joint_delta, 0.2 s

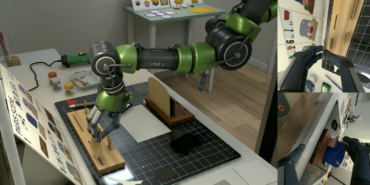R joints -20 -41 121 11 -65 -58, 246 -45 101, 28 79 -55, 6 55 83, 100, tips 0 -59 146, 12 58 147, -12 58 147. L joints 15 22 75 6 -111 16, 606 365 115, 36 18 -91, -79 -46 -40, 0, tips 0 7 146, 12 -9 146, -12 -7 147. Torso joints 702. Base. Camera 466 1067 634, 3 -88 -47, -100 -4 0

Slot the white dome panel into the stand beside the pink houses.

R500500500500500500501t500500500i500500500m500500500 L500428698510496518500t500494497i500503499m500506498 B500500500
